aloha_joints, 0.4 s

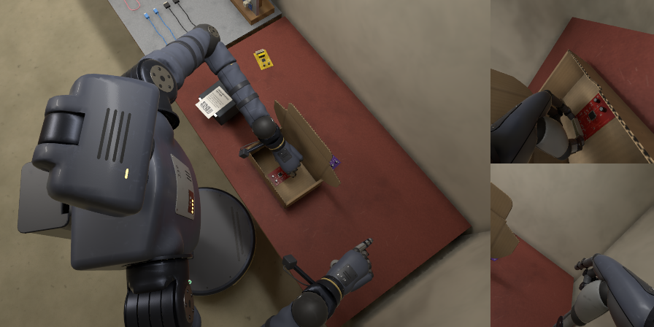R joints 4 35 -7 131 39 -60 4, 494 -186 244, 37 20 -91, 80 42 42, 72, tips 15 -12 123, 15 105 124, 6 44 75, -10 40 66, -22 39 60. L joints 35 52 -80 112 25 -34 8, 415 136 20, 24 9 -97, -43 90 -3, 19, tips 15 -23 124, 15 -70 125, 6 -45 62, -10 -42 56, -22 -42 51. Torso joints 774. Base. Camera 251 -186 1115, 1 31 -95, 99 -15 -4
[0.616, 0.916, -1.402, 1.961, 0.428, -0.597, 0.142, 0.20, 0.015, -0.023, 0.124, 0.015, -0.070, 0.125, 0.006, -0.045, 0.062, -0.010, -0.042, 0.056, -0.022, -0.042, 0.051, 0.065, 0.611, -0.114, 2.278, 0.685, -1.048, 0.063, 0.75, 0.015, -0.012, 0.123, 0.015, 0.105, 0.124, 0.006, 0.044, 0.075, -0.010, 0.040, 0.066, -0.022, 0.039, 0.060, 0.774, 0.000, 0.000, 0.000]

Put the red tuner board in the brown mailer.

[0.637, 0.936, -1.397, 2.005, 0.451, -0.626, 0.141, 0.28, 0.015, -0.017, 0.124, 0.015, -0.075, 0.125, 0.006, -0.043, 0.069, -0.010, -0.041, 0.059, -0.022, -0.041, 0.054, 0.064, 0.612, -0.114, 2.279, 0.685, -1.047, 0.063, 0.75, 0.015, -0.012, 0.123, 0.015, 0.106, 0.124, 0.006, 0.044, 0.075, -0.010, 0.040, 0.066, -0.021, 0.039, 0.060, 0.774, 0.000, 0.000, 0.000]
